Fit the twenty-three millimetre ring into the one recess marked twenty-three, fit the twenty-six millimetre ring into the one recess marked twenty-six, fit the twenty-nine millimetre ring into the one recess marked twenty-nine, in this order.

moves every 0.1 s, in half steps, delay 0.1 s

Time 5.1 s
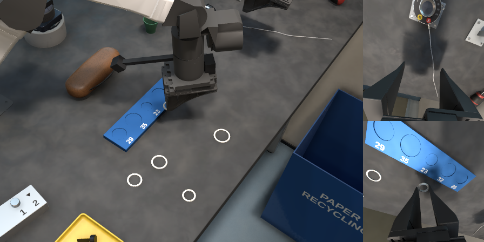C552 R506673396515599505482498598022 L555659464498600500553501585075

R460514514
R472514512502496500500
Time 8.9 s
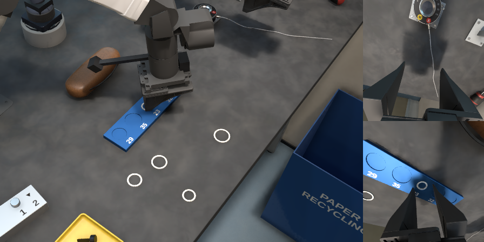C552 R498677398514599506480497598038 L555659464498600500553501585075

R541484427500520498500
R545490414498524500500
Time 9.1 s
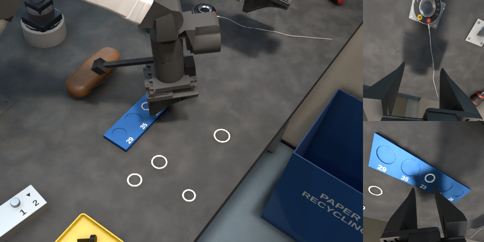C552 R502675391516599505487497599038 L555659464498600500553501585075

R545496408498524502500
R543500404498524502500
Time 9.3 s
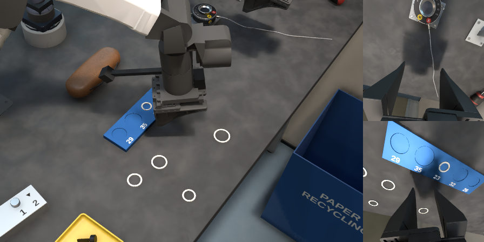C552 R506674382516599503495498600038 L555659464498600500553501585075

R542502402498524502500
R544504400498526500500
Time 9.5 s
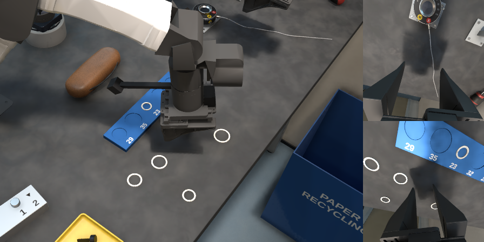C552 R512674370516599500506499600038 L555659464498600500553501585075

R543508404498524500500
R538510411498522502500
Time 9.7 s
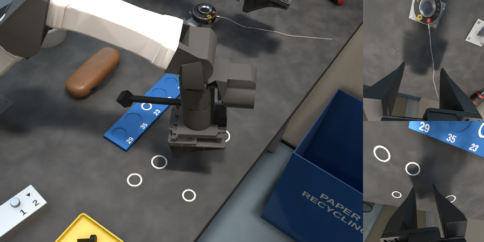C552 R515674363517599499512499599038 L555659464498600500553501585075

R530514421498520502500
R522516435498516502500
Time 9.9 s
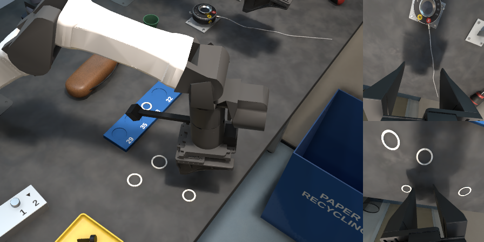C552 R518675355517599497518500598038 L555659464498600500553501585075

R515516450500512502500
R512516465500510502500
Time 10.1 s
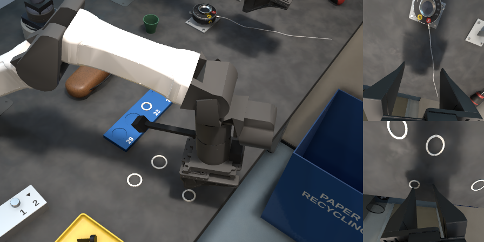C552 R520677350516599496522500597038 L555659464498600500553501585075

R504514479
R502512487
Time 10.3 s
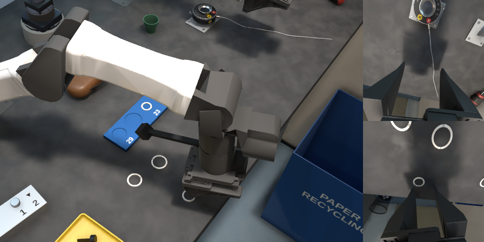C552 R521678347516599496525500597038 L555659464498600500553501585075

hold
hold
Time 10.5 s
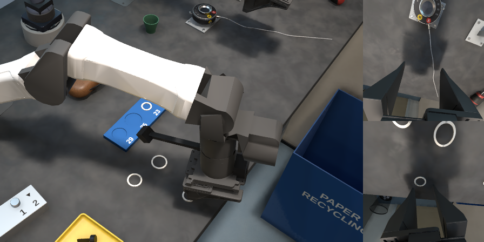C552 R521679347516599496525500597038 L555659464498600500553501585075

hold
R493508495
R490514492500502502500
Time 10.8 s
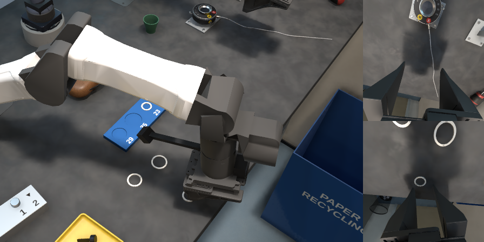C552 R521678347516599496525500597038 L555659464498600500553501585075

R490518492
R495514495
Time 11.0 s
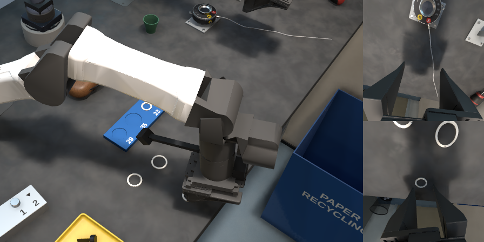C552 R520681346515599496525500597038 L555659464498600500553501585075

R499506496
R502506498
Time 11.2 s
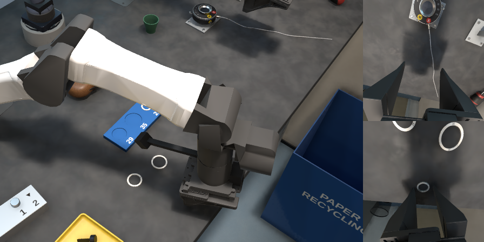C552 R520682346515599496526500597038 L555659464498600500553501585075

R500508498
R499510496
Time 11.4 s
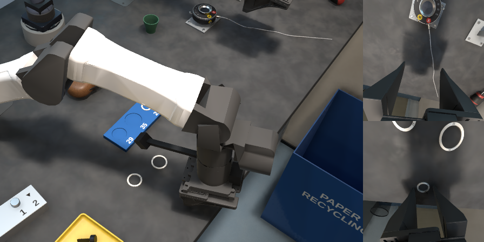C552 R520682346515599496526500597038 L555659464498600500553501585075

hold
hold
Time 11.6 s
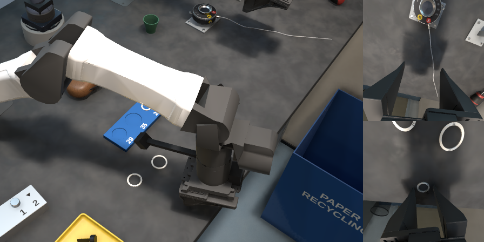C552 R520682346515599496526500597038 L555659464498600500553501585075

R500510498500500500485
hold
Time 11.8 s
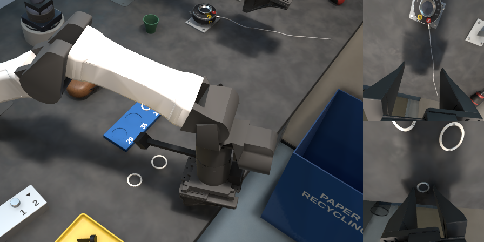C552 R520682346515599496525500597037 L555659464498600500553501585075

hold
R500510498500500502500
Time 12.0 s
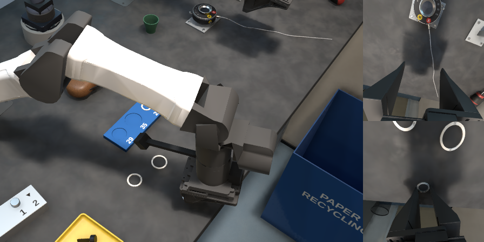C552 R519682346516599495526500597025 L555659464498600500553501585075

R500504500
R498492502
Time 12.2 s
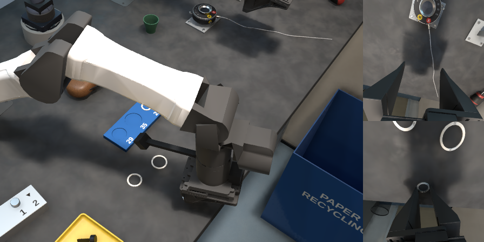C552 R520682346515599495525501597025 L555659464498600500553501585075

R497480517500494500500
R494472542500488500500
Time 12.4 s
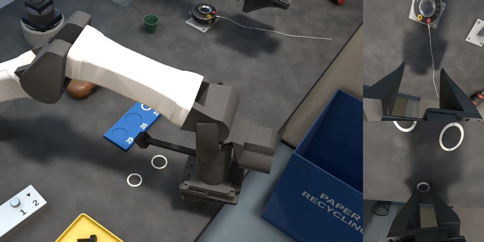C552 R519680348515599496523500597025 L555659464498600500553501585075

R493464571502482500500
R493462591502476500500
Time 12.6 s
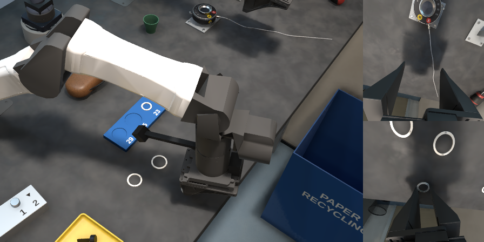C552 R519677356515599498517500599025 L555659464498600500553501585075

R491466603502474498500
R486474609500472498500
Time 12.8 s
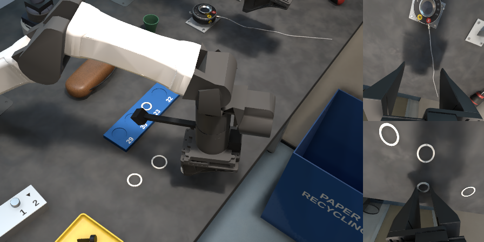C552 R518674367515599500507499600025 L555659464498600500553501585075

R482484609500472500500
R484492609502472500500
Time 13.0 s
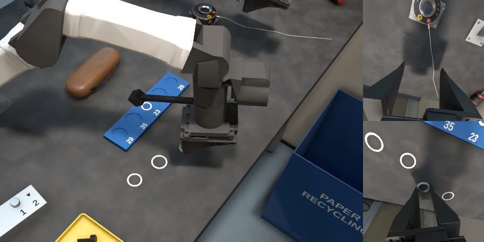C552 R517673378515599501498499600025 L555659464498600500553501585075

R484496609502472500500
R485500611502472498500
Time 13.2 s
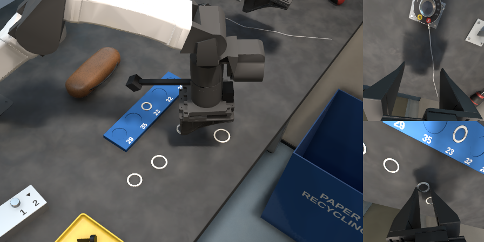C552 R515673388515599503489498599025 L555659464498600500553501585075

R485502613502472498500
R486502607502474500500
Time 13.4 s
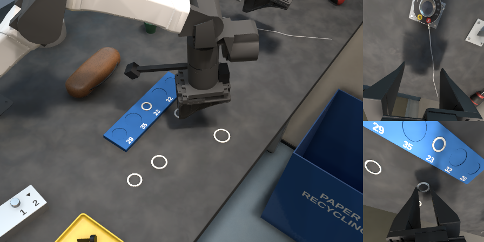C552 R514674397515599505481498598025 L555659464498600500553501585075

R489502594502478500500
R491506579502480500500
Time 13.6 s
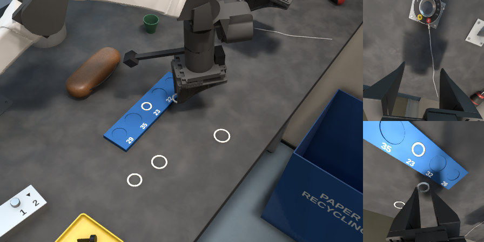C552 R514674406515599507474498596025 L555659464498600500553501585075

R492512565500484500500
R493516548500490500500
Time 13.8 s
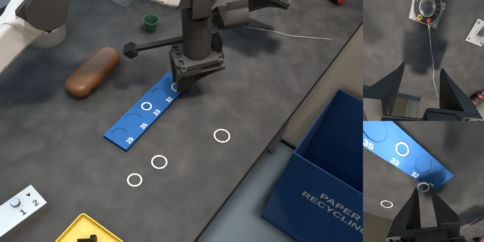C552 R513674413515599508468497595025 L555659464498600500553501585075

R494516534500494500500
R496512521500496500500
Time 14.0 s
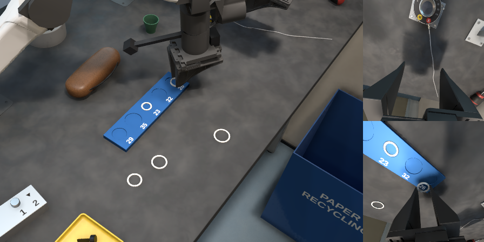C552 R512676417515599508466497594025 L555659464498600500553501585075

R498510511
hold
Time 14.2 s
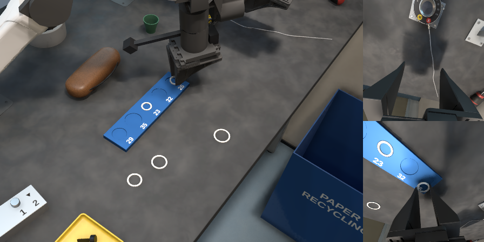C552 R512676418515599508465497594025 L555659464498600500553501585075

R498506500500500502500
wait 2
R493510503
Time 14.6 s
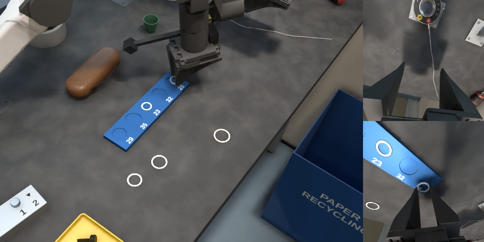C552 R512676418515599509465497594025 L555659464498600500553501585075

R489514504500500502500
R488512502
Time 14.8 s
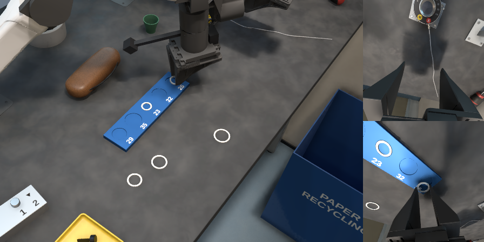C552 R511678418514599508465497594025 L555659464498600500553501585075

R492504502
R496498503
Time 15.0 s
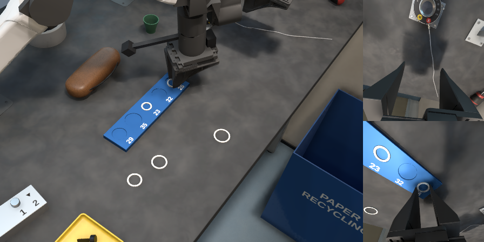C552 R511679418514599508465497594025 L555659464498600500553501585075

R496500503
R496500503
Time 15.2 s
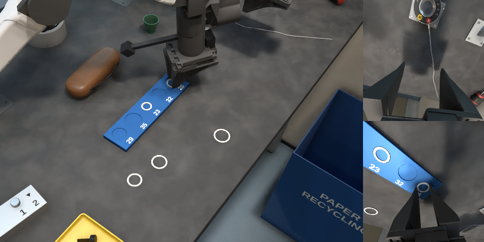C552 R511679418514599508465497594025 L555659464498600500553501585075

hold
R496502503
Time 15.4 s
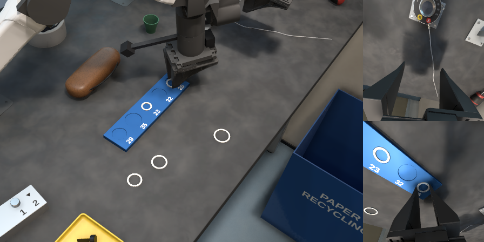C552 R510679418514599509465497594025 L555659464498600500553501585075

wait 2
R496500503502500500504
hold
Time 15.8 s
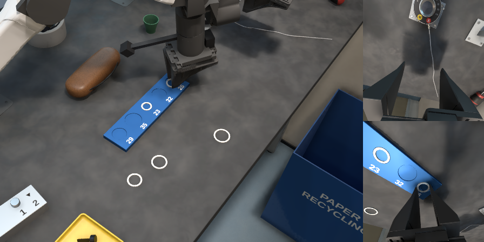C552 R510679418514599509465497594029 L555659464498600500553501585075

R495502505
R496502509
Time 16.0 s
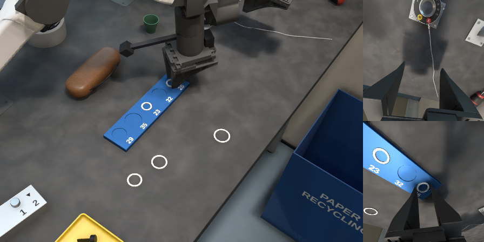C552 R510679418514599509465496594029 L555659464498600500553501585075

R496502509
R494500513
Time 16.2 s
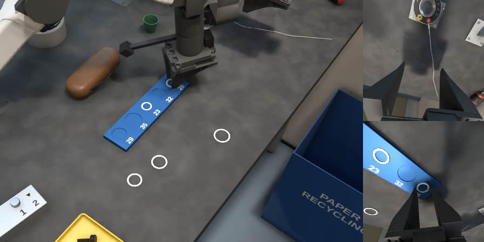C552 R510679419514599509465497594029 L555659464498600500553501585075

R494500513
R494500513
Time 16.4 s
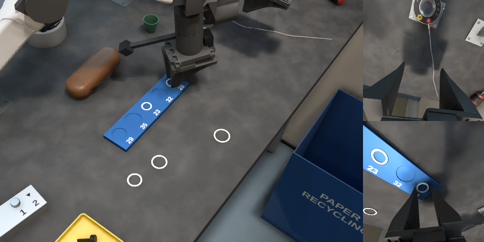C552 R510679419514599509465497594029 L555659464498600500553501585075

hold
R497500507
